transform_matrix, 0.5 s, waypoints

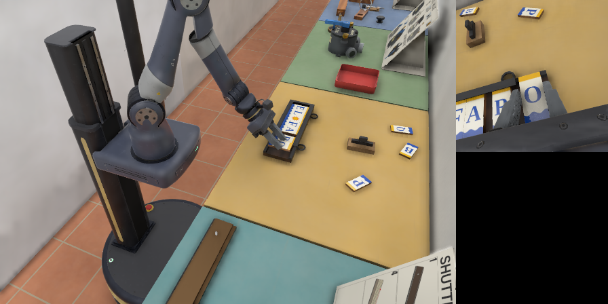R 466 149 56, 74 -3 -68, -3 -100 1, 36. Base. Camera 635 -730 795, -28 69 -67, 93 37 -1
matrix: 0.675 -0.034 0.737 0.466 -0.017 -0.999 -0.031 0.149 0.738 0.008 -0.675 0.056; gripper: 0.036
base: 0.000 0.000 0.000

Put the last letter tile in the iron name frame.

matrix: 0.676 -0.036 0.736 0.467 -0.018 -0.999 -0.032 0.149 0.737 0.009 -0.676 0.055; gripper: 0.026
